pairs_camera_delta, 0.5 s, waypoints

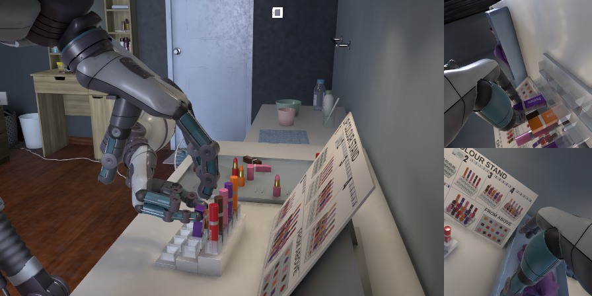R -88 38 587, 0 96 29, 97 7 -22, 119, tips 21 -14 152, 30 130 154, 6 130 155. L -52 118 834, 92 35 -16, 29 -36 89, 3, tips 20 -40 153, 24 -73 155, 9 -56 79. Base. Camera 462, 0 -96 -30

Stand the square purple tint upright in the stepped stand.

R: position x=+0 y=+0 z=+0 rotation rx=+0.1 ry=+0.0 rz=+0.0 thumb thumb_x=+0 thumb_y=+0 thumb_z=+0 index index_x=+0 index_y=+0 index_z=+0 | L: position x=-6 y=+3 z=+13 rotation rx=-7.0 ry=+1.3 rz=-3.6 grip=-3 thumb thumb_x=+4 thumb_y=-15 thumb_z=-4 index index_x=+2 index_y=+14 index_z=-4 middle middle_x=+0 middle_y=+0 middle_z=+0 | base forward=+0 left=+0 turn_left=+0.0
